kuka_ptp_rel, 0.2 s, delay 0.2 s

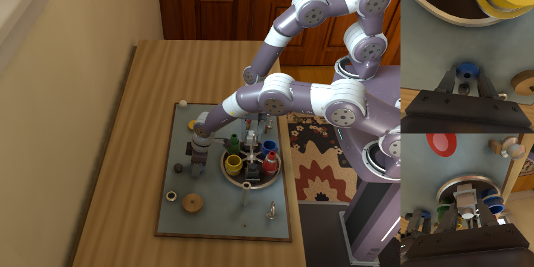R joints -5 13 75 69 55 32 -134, 395 -61 886, 1 44 -90, -100 1 0, 46. L joints -17 71 13 56 -6 31 21, 590 34 827, 17 0 -98, 1 100 0, 49. Torso joints 776. Base. Camera 506 795 1873, 5 -66 -75, -100 -5 -3

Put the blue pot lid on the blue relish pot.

R: PTP_REL {A1 0.08, A2 -3.41, A3 -1.78, A4 3.34, A5 -2.28, A6 1.15, A7 2.64}
L: PTP_REL {A1 -1.00, A2 -4.50, A3 0.65, A4 3.20, A5 -0.22, A6 0.70, A7 1.14}
L: GRIP(36.7)
